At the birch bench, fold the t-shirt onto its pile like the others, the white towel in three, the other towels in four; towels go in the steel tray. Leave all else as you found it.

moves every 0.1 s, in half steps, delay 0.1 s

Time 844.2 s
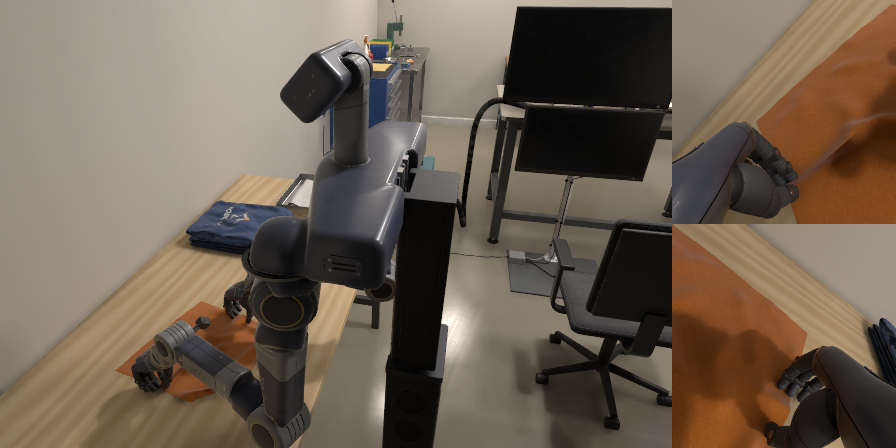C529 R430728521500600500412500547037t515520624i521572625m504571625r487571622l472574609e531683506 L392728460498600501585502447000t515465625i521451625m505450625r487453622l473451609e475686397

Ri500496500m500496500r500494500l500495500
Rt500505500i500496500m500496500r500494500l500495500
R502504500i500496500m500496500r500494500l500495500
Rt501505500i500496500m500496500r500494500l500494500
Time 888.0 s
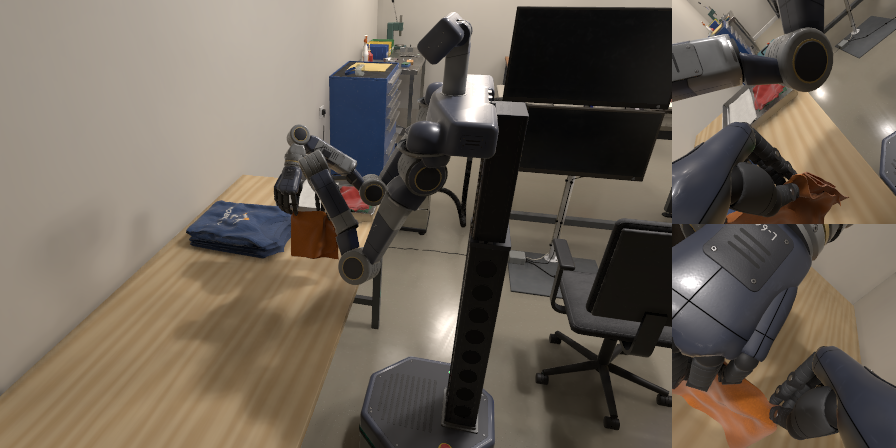C529 R469672591500600500474500403000t515537625i522550626m504548625r487547621l472549610e534666615 L499672585499600500474500403001t515465625i521449626m503449626r487452622l473451609e519676518

B499434499
R502498500 B499431500
B499429500
B498429499
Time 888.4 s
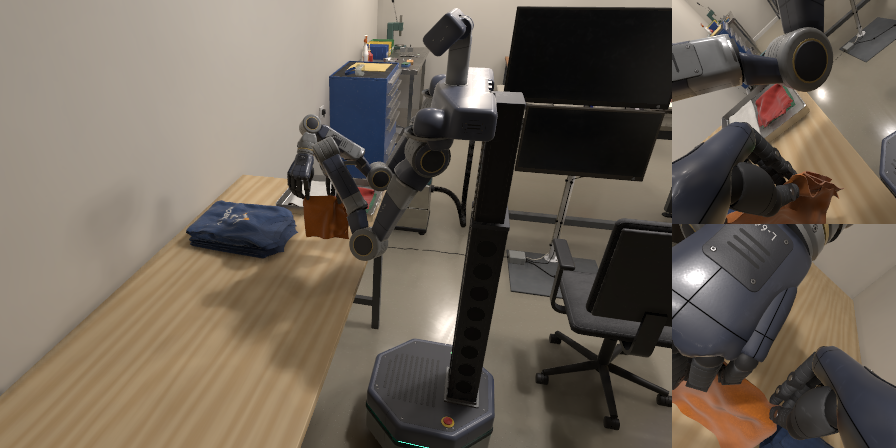C529 R477672620500600500474500403000t515537625i522550626m504548625r487547621l472549610e542666644 L507673614500600500474500404001t515465625i521449626m503449626r487452622l473451609e527676547

B498429499
B499429499
B499430500
B499431500
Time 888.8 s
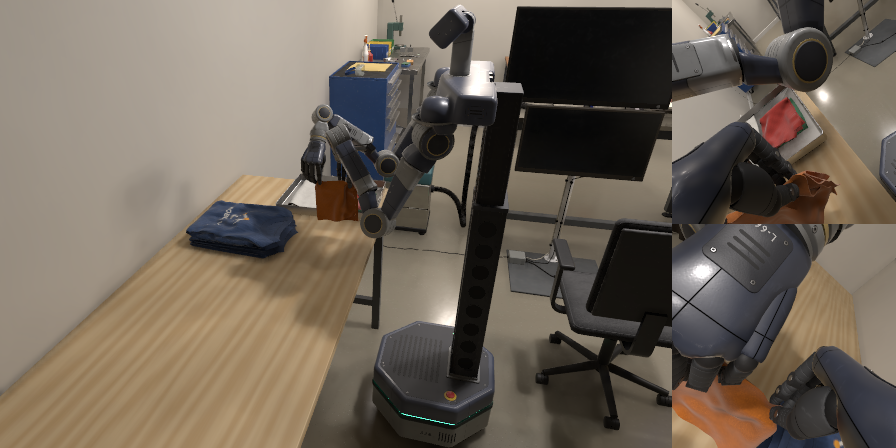C529 R486672651500600500474500404000t515537625i522550626m504548625r487547621l472549610e551666674 L516672645499600500474500404001t515465625i521449626m503449626r487452622l473451609e536676577

B499433499
B499436499
B499439499
B499443500
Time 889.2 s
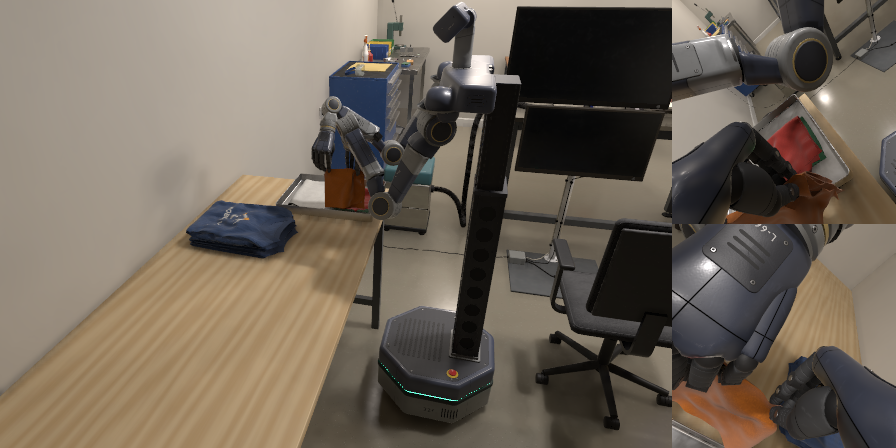C529 R494672679500600500473500404000t515537625i522550626m504548625r487547621l472549610e559666702 L523672673499600500473500404001t515465625i521449626m503449626r487452622l473451609e544676605

B499448500
B499452500
B499457499
B499463499
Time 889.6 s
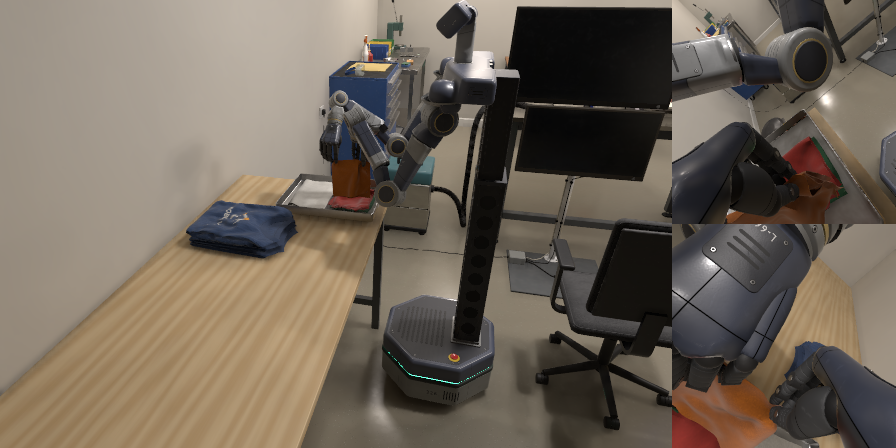C529 R500672699500600500473500404000t515537625i522550626m504548625r487547621l472549610e565666722 L530672693499600500473500404001t515465625i521449626m503449626r487452622l473451609e550676625

B500469500
B500474500
B500481500
B499487500
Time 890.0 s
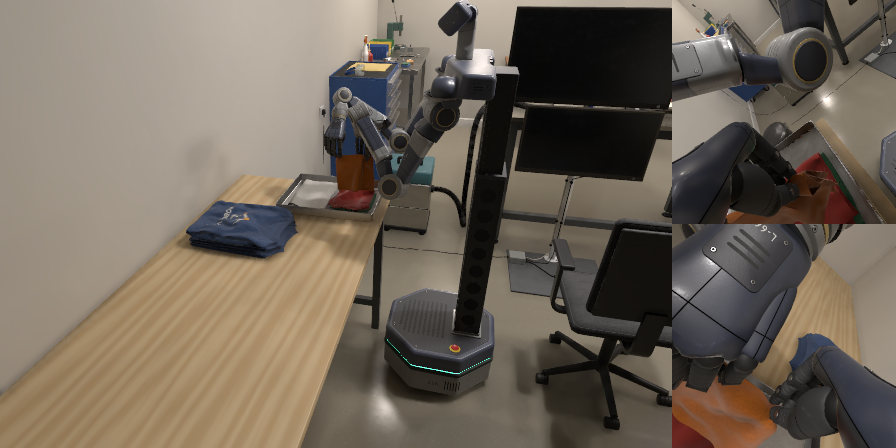C529 R503672711500600500473500404000t515537625i522550626m504548625r487547621l472549610e568666734 L533672705499600500473500404001t515465625i521449626m503449626r487452622l473451609e553676637

hold
hold
hold
hold
